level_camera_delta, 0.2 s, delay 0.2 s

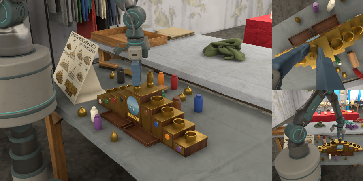R -9 435 1153, 1 100 0, 9 0 100, 25. Base. Camera 1340, -1 38 92, 100 3 0

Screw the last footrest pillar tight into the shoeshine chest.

R502500499500523500475 B500500500
